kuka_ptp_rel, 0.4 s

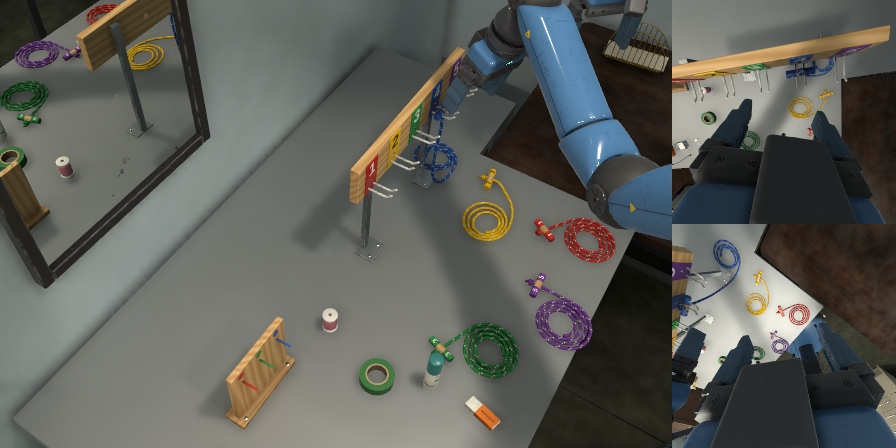R joints -19 57 53 0 -110 29, 680 -5 397, 0 0 -100, -17 -99 0, 94. L joints -4 40 73 -11 -101 17, 696 212 337, 22 18 -96, 28 -95 -11, 87. Torso joints 830. Camera -73 774 1152, 57 -24 -79, -37 -93 1

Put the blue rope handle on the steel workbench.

R: PTP_REL {A1 4.33, A2 -0.12, A3 0.10, A4 0.07, A5 0.19, A6 -0.04}
L: PTP_REL {A1 -3.87, A2 -5.69, A3 3.69, A4 -9.23, A5 10.07, A6 13.10}
L: GRIP(82.0)
